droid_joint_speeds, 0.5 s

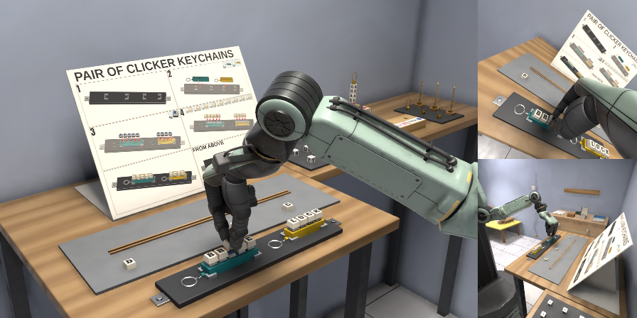R joints -43 4 111 -22 -88 36, 478 290 64, -4 -1 -100, 100 4 -4, 1, tips 20 41 149, 21 70 151, 8 53 80, -13 50 72. Torso joints 677. Base. Camera -148 647 486, 80 -47 -38, -51 -86 0

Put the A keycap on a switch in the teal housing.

[-0.01, 0.02, -0.07, -0.04, 0.00, 0.00, 1.00, 0.000, 0.000, 0.000, 0.000, 0.000, 0.000, 0.000, 0.000, 0.000, 0.000, 0.000, 0.000, 0.000, 0.000, 0.000, 0.000]
